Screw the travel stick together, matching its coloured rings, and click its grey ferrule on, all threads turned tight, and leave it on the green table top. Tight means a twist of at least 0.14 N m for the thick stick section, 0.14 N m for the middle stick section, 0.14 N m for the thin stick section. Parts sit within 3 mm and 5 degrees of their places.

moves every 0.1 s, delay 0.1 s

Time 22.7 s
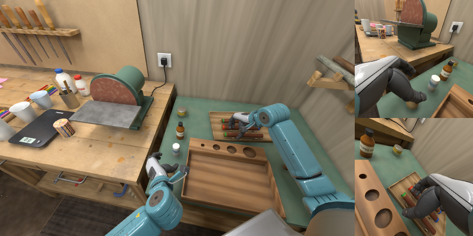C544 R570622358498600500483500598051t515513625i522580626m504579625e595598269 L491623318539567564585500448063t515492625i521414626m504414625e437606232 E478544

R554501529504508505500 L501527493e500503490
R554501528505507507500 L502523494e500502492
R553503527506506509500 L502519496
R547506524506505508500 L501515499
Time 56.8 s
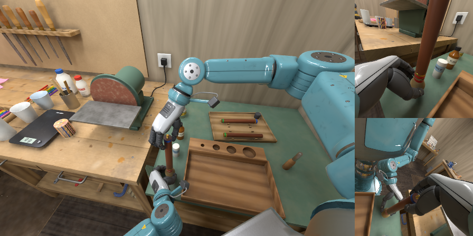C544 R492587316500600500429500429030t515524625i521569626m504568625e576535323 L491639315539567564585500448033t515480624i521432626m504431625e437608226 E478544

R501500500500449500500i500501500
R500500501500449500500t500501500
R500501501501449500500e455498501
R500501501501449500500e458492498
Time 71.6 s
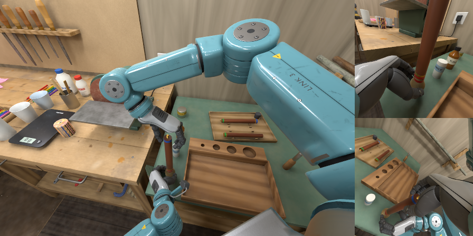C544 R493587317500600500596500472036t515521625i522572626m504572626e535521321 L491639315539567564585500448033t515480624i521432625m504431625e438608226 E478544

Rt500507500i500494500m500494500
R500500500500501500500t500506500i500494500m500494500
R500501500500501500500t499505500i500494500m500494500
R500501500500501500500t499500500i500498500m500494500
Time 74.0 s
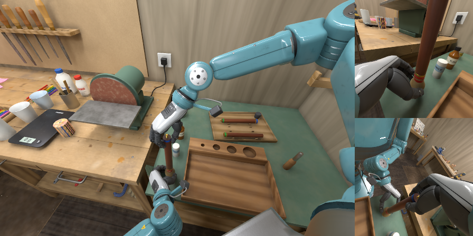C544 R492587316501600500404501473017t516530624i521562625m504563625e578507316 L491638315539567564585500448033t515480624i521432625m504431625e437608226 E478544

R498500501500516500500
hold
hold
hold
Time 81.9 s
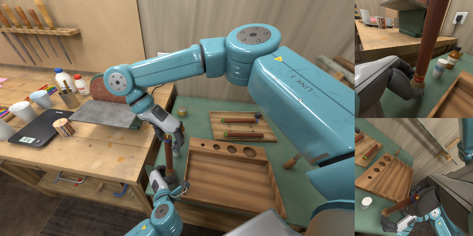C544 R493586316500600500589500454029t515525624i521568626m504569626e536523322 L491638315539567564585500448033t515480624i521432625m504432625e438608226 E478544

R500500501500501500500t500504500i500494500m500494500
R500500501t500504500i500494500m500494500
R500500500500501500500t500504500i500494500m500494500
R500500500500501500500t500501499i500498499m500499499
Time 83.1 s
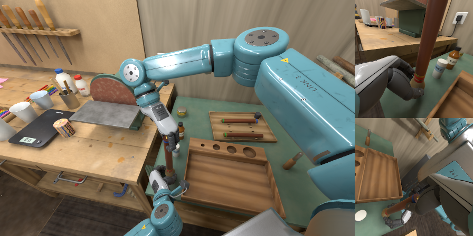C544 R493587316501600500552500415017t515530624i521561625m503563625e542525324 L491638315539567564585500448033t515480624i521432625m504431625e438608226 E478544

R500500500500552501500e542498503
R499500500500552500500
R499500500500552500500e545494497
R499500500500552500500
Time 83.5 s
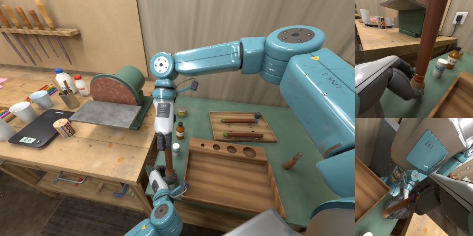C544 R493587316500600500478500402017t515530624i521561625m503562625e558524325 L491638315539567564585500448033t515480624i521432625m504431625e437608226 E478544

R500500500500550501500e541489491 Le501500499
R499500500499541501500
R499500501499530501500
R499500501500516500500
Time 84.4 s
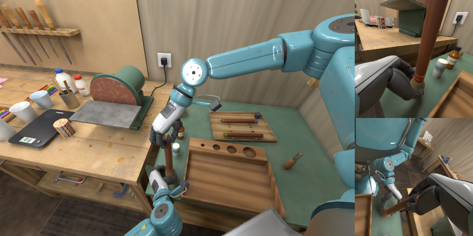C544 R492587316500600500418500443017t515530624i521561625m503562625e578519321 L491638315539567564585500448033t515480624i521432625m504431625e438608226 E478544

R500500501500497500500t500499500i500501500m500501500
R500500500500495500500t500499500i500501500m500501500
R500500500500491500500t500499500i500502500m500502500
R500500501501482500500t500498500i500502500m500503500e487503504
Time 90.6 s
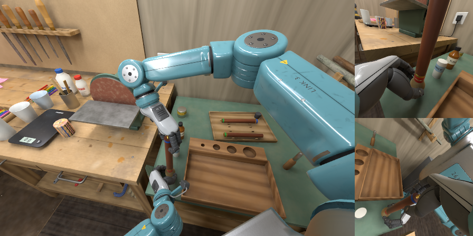C544 R493587316499600500564501423036t515521624i521573625m504572625e542526324 L491638315539567564585500448033t515480624i521432625m504432625e438608226 E478544

R501500501t500505500i500496500m500496500
R502500501500501500500i500495500m500495500
Rt500505500i500495500m500495500
R500500500500501500500t500504500i500495500m500495500
R500500500500502500500t500504500i500495500m500495500
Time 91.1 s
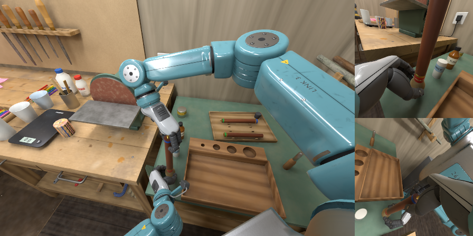C544 R493587316500600501564501423027t515526624i521568625m504567625e542526324 L491638315539567564585500448033t515480624i521432625m504432625e438608226 E478544

Rt500504500i500495500m500495500
Rt500499500i500495500m500495500
R500501500499501500500t500507498i500496499m500498499
Rt502523492i499488495m500495497
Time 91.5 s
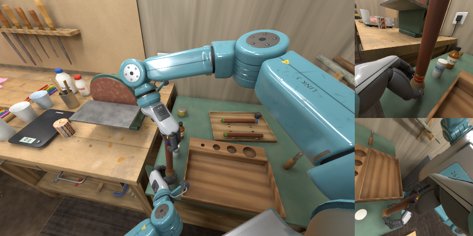C544 R493587316500600501562501422020t515527625i521563626m504563626e542526324 L491638315539567564585500448033t515480624i521432625m504432625e438608226 E478544

R500500501500501500500t504536485i499481491m500491495
Rt504534485i499480491m500489495
R500500500500501500500t503526490i500484494m500491496e500495499
R500500500500504500500t503524491e500497500
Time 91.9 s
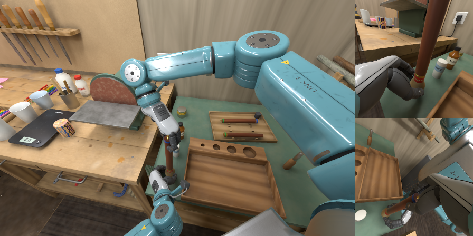C544 R493587316500600500561500421016t515531624i521562625m504563625e543526324 L491638315539567564585500448033t514480624i521432625m504432625e438608226 E478544

R499500500500509500500e503500501
R500500501500519500500 Lt501471492i499520493m501509498
R500500501500529500500
R500500500500534500500e525499502
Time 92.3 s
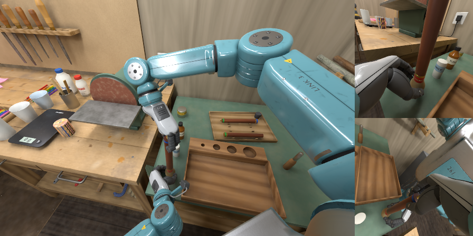C544 R493587316500600500544500410016t515531624i522562625m503563625e548526325 L491638315539567564585500448033t514480624i521433625m504431625e438608226 E478544

R499500500500535500500
R499500500499530500500
R500500500499522500500
R500500500500511500500t507528489i497483494m501489496
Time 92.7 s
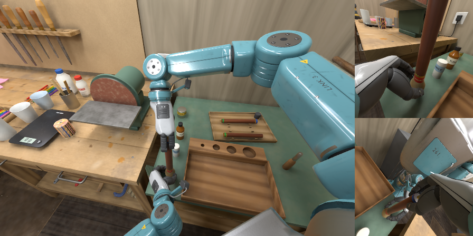C544 R493588316500600500499500400016t512531624i523561625m503563625e557527325 L491639315539567564585500448033t514480624i521432625m504431625e437608226 E478544

Rt509531487i497481492m501488495
Rt510534484i498479490m501486494
hold
R500500501500501500500
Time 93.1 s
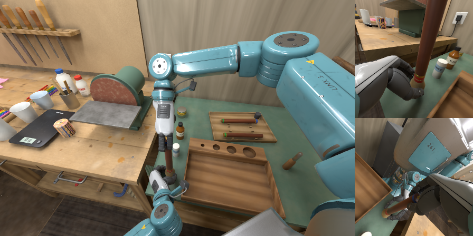C544 R493588316500600500493500400015t513532623i524560624m503563625e558527325 L491639315539567564585500448033t515480624i521432625m504431625e437608226 E478544

R500499501500506500500i495479490e503496500
R500499500500511500500
R500499500500513500500i492478490
R500499500500513500500
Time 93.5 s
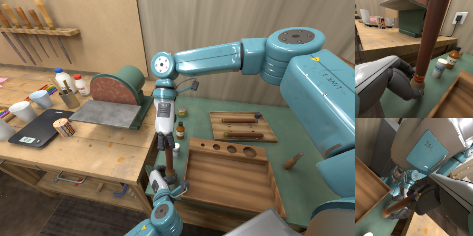C544 R493587316500600500483500402011t514534623i530557623m503562625e561525325 L491638315539567564585500448033t514480624i521433625m504431625e438608226 E478544

R499499500500513500500t510532485m502486494
R499499501500514500500i489481490
R500499501500514500500e512497498
R500500500500513500500t512532484m501483492
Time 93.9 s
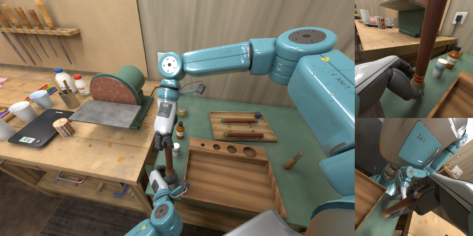C544 R493587316500600500464500407011t512535623i529556623m503565626e566525324 L491638315539567564585500448033t514480624i521432625m504431626e438608226 E478544

R500500500500513500500
R500500501500514500500t513531485m502481491
R500500501500514500500e512495497
R500500500500514500500
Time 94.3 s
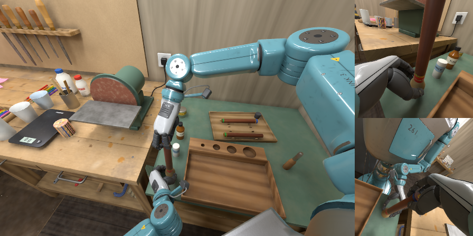C544 R493588316500600500446500416010t517536623i526555623m503566626e571524323 L491638315539567563585500448033t515480624i521432625m504431626e437608226 E478544

R499499500500513500500t497526487i495489495m501484494
R500500501500513500500t496516494i496492498m500499502 L500503499
R500500501500513500500t497508497i498495499m500504504
R500500500500513500500t498506498m500502502
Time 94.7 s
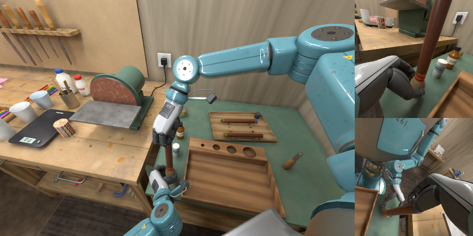C544 R493588316500600500433500426000t518545620i521554623m504551620e574523322 L491638316539567564585500448033t517480624i521432625m504432625e438608226 E478544

R499500500500513500500t499507498i499492498m500500501e508493497
R499500500500513500500
R500501501500513500500t499509497m500498500
R500501501500512500500t500510496i500492497
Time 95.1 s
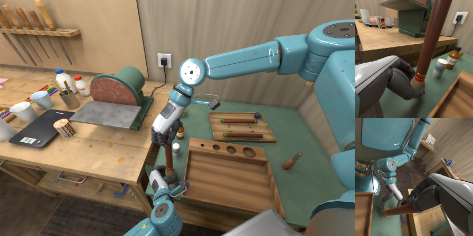C544 R492588316500600500418500442000t517543622i520553624m505553623e578521321 L491639316539567564585500448033t517480624i521432625m504432625e438608227 E478544

R500500500500508500500t500511496m500497500
R500500500 Lt497471492m501509497
Ri499491497
Rm500498499
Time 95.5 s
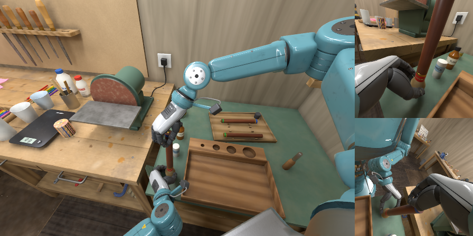C544 R492588316500600500413500451000t517544622i521553624m504551624e579520320 L491639316539567564585500448033t517480624i521432625m505432625e438608227 E478544

Rt500511496
Ri500490496
Rt500512495
Rm500498499
hold
hold
Lt496471492
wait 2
Rt500509496i499493497m500501500
Rt499495500i500505500m500511502
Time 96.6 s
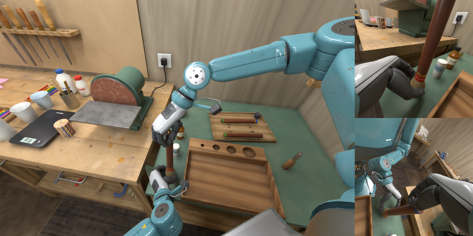C544 R492588316500600500413500451000t517544623i521553625m504550623e579520320 L491639316539567564585500448033t516480624i521432625m505432625e438608227 E478544

Rt498479502i500518501m500517502
Rt498475502i500522501m500523502
Rt498475501
Rt498482499m500509500
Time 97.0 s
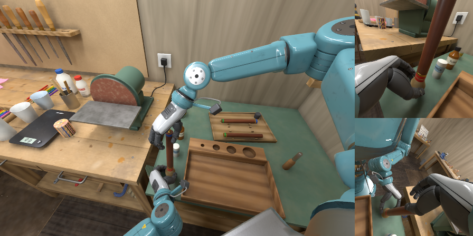C544 R492588316500600500413500451033t516524624i521572626m504571626e579520320 L491639316539567564586500448033t516481624i521432625m505432625e438608227 E478544

Rt499493500
Rt500501500
Rt500505501
hold
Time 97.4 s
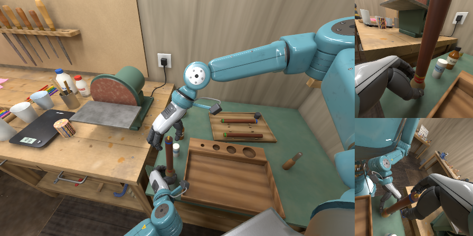C544 R492588316500600500413500451046t515515624i521576626m504576625e579520320 L491639315539567564585500448033t514481624i521433625m505432625e438608226 E478544

Rt500502500
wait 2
R500500500500498500500t500501500i500499500
R500500500500497500500t501510498i500493499m500497499
R500500500500495500500t500502500i500497500m500498500
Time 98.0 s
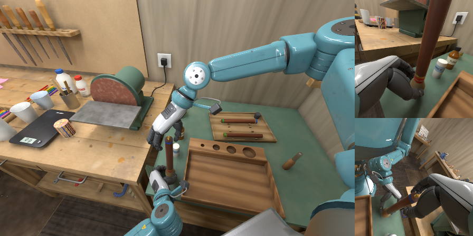C544 R493588316500600500414500450044t515517624i521576626m504576625e579520320 L491639315539567564585500448033t514481624i521433625m505432625e438608226 E478544

R500500500500491500500t500507499i500495499m500497499e493501502
R500500499501482500500t501518496i500488498m500493499
R500500498501474500500t500501500i500499500m500499500
R501500497501468500500t500493502i500505501m500501501
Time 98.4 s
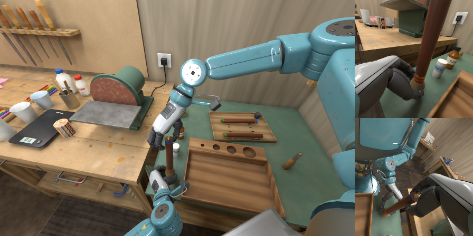C544 R493588316500600501426501433023t516530623i521566624m504570624e575522322 L491638315539567564585500448033t514481624i521433625m505432625e438608226 E478544

R502501498501466500500t499490502i500507501m500502501e478506506 Lt500470492i499519494
R502501499501472501500i500503501
R502500499501479501500t500499500i500501500
R502500499501489500500
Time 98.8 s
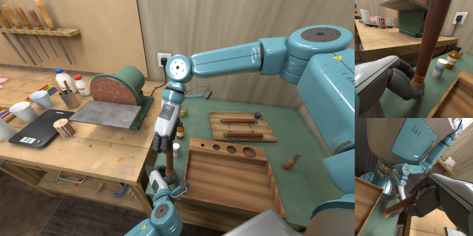C544 R493588315498600502458501409037t515521625i521573626m504572625e568524324 L491638315539567564585500448033t514481624i521433625m505432625e438608226 E478544

R501500500
hold
R500500501500500500500
hold
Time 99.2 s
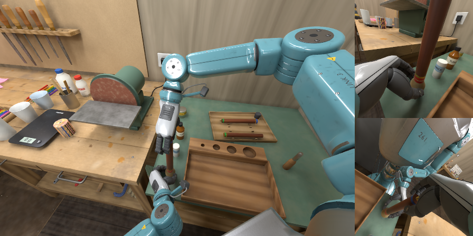C544 R494587315498600503467502406036t515521624i521573625m504572625e567525324 L491638315539567564585500448033t514481624i521433625m505432625e438608226 E478544

hold
R500501501499501500500t500503500i500497500m500497500
R500501501499502500500t500506500i500495500m500495500 Lt501470492
R500501501i500495500m500495500
R500500501500501500500t500505500i500495500m500495500
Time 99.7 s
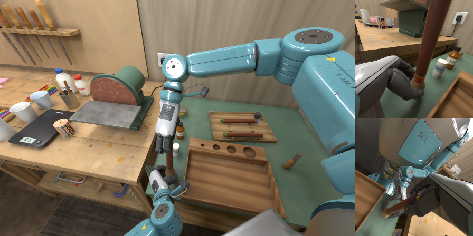C544 R494588315498600502466501406029t515525625i521569625m504569625e567525324 L491638315539567564585500448033t514481624i521433625m505432625e438608226 E478544

R500500501500501500500t500505500i500495500m500495500
R500500501500501500500t500505500i500495500m500495500
R500501500500501500500t500499500i500495500m500495500
R499501500500501500500t501507498i500496499m500498499
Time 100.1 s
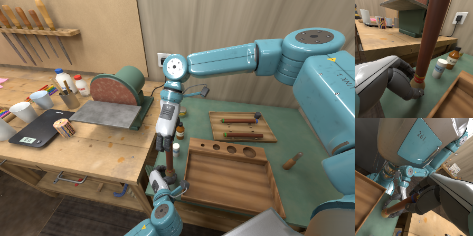C544 R494588315498600502464501407020t515528625i521564626m504564626e567525324 L491638315539567564585500448033t514481624i521433625m505432625e438608226 E478544

R500501500500501500500t502523492i499488495m500495497
R500500500500501500500t504536484i499481491m500491495
Rt505537483i499478490m500488495
R499500501500501500500t504529488i499482493m501490496
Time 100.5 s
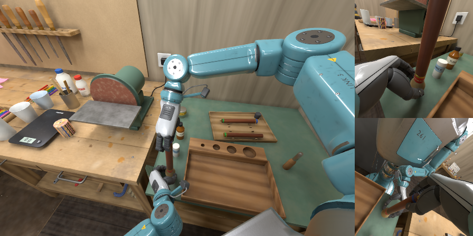C544 R494588315498600502463501407016t515531624i521563625m504563625e567525324 L491638315539567564585500448033t514481624i521433625m505432625e438608226 E478544

Rt503524491i499484495m501492497
R500500500500501500500
Rt504528488i499482493m501490496 Lt502470491m500510496
R500500500500501500500
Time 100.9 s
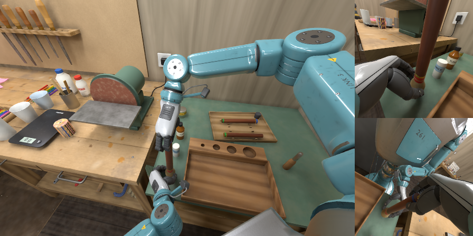C544 R494588315498600502462501407017t515531624i521563625m504563625e568525324 L491638315539567564585500448033t514481624i521433625m505432625e438608226 E478544

hold
Rt505532486i499480491m500489495
R500500501500501500500t505535483i499478490m500487494
hold
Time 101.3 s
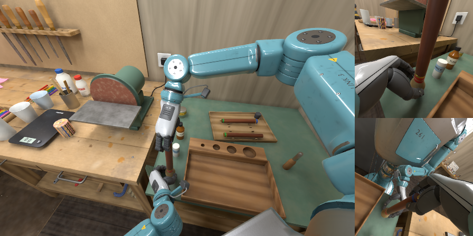C544 R494588315498600502461501408016t515531624i521562625m504563625e568525324 L491638315539567564585500448033t515481624i521433625m505432625e438608226 E478544

R500500500500501500500t505535484
R500500500500501500500
hold
hold
R500500500500506500500
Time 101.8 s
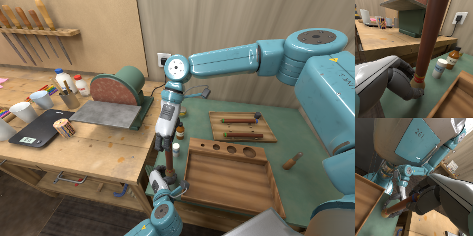C544 R494588315498600502460501408016t514531624i522562625m504563625e568525324 L491638315539567564585500448033t515481624i521433625m505432625e438608226 E478544

R500500501500511500500e508496498
R500500501499513500500
R499499501499514500500
R499499501500514500500t509534484
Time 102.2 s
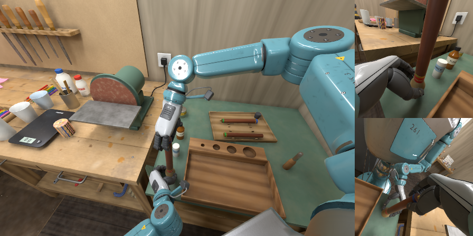C544 R494588315499600501449500414016t512532624i522562625m504564625e571524323 L491638315539567564585500448033t515480624i521433625m505432625e437608226 E478544

R499500501500513500500
R499499500500510500500
R500499500500507501500e505496498
R500499501500505501500t512534484m501485494
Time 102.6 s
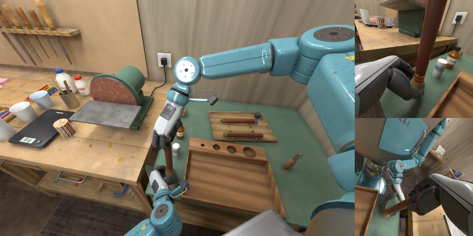C544 R493588315499600501434500425015t510532623i522560624m504564625e575523322 L491638315539567564585500448033t515480624i521432625m505432625e437608226 E478544

R500499501500504500500
R499499501500505500500
R499499501500505500500t514535483
R500499501500505500500
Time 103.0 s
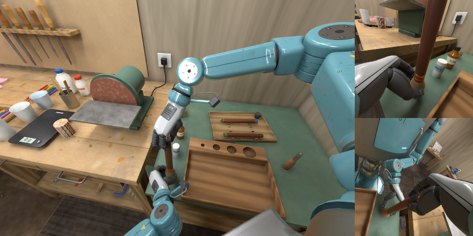C544 R493588315499600501429500429015t510532623i522560624m504565625e576522322 L491638315539567563585500448033t515480624i521432625m505431625e437608226 E478544

R500499500500505500500
R500499500499505500500
R500500500500500500500 L500500500500500500500
hold
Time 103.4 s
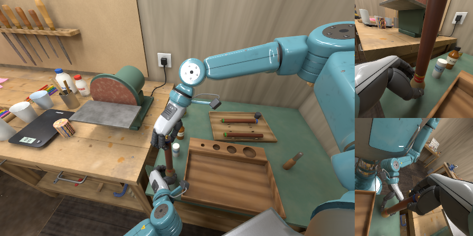C544 R493588315499600501426500433015t512532623i522560624m504565625e577522321 L491638315539567563585500447033t514480624i521432625m505431625e437608226 E478544

Rt513535483m500484493 Lt503471492
hold
hold
hold
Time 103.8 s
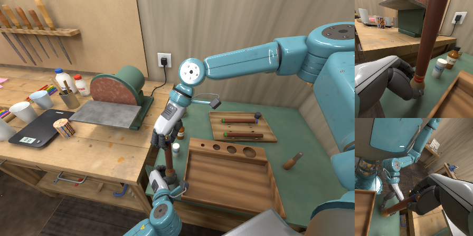C544 R493588315498600501427500432015t513532623i522560624m503564625e577522321 L491638315540567563585499447033t514480624i521432625m505431625e437608226 E478544

Rt498522489i499488495m501489496
Rt496512495i499489497m500500502
Rt496505498i499493498m500504503
Rt497505499i499493498m500502502
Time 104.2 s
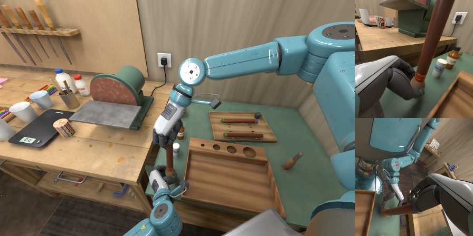C544 R493588315499600501427500432000t520546620i521555623m504551621e577522321 L491638315540567563585500447033t516480624i521432625m504432625e437608226 E478544

hold
Ri500493498
Rt498508497i500492498m500499500
Ri500493498
Rt498500499i500500499m500505501 Lt499471492
Rt497485502i500512501m500515502
